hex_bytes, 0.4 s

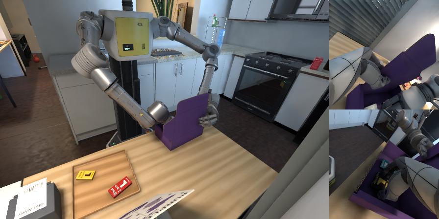R 69 578 657, 0 100 0, 83 0 56, 49, tips 13 17 134, 25 82 135, 7 83 135, -11 83 131. L 216 465 644, -84 18 -52, -53 0 85, 3, tips 15 -28 134, 24 -48 133, 6 -48 133, -11 -52 132. Base. Camera 1397, 3 53 85, 100 -5 0

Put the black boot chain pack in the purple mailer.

805802803800800800A5B7D96498678118F883180189481C80184580B800800800800800800FFF800800800800800800800800800800800800800800800
